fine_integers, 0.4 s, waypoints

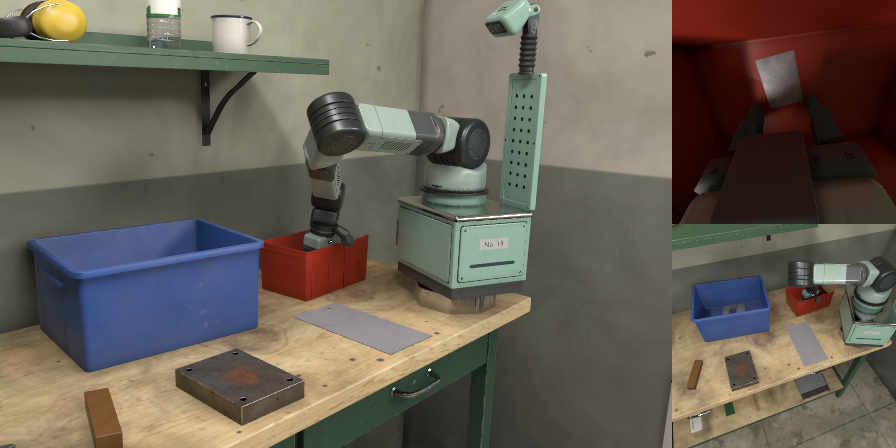R 276 -214 22, 8 -13 -99, -84 -55 0, 61. Camera 863 1242 505, -39 -89 -21, -92 40 2
27555,-21384,2229,26919,-14547,2003,6118

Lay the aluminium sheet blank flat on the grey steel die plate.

29384,-19975,15461,27147,-11778,2562,6118
